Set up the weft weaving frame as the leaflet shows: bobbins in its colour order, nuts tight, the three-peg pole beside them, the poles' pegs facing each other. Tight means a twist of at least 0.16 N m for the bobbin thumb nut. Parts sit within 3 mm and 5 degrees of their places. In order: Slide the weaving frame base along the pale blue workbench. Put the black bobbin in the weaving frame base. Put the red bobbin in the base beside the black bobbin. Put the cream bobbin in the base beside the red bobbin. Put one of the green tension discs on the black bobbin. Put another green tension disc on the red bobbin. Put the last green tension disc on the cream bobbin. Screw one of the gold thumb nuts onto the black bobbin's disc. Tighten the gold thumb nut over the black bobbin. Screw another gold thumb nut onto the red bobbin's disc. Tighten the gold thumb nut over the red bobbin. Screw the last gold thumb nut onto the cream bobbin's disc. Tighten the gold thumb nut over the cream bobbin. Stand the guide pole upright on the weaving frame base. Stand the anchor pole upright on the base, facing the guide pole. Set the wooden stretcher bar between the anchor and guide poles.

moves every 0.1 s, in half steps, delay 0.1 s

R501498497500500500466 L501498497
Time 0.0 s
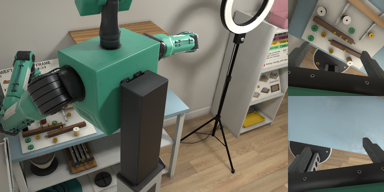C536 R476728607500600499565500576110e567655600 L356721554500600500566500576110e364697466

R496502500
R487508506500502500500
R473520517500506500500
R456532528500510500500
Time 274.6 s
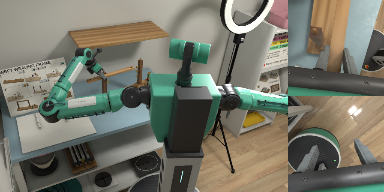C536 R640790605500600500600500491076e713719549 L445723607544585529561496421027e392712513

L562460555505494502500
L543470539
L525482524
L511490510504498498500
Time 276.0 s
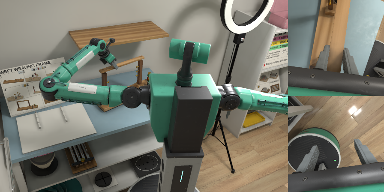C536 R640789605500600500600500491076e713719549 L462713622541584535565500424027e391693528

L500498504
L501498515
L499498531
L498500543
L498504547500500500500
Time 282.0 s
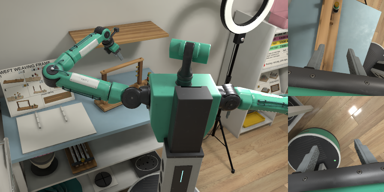C536 R640789605500600500600500491076e713719549 L468699628541585534565500424048e394679536

done
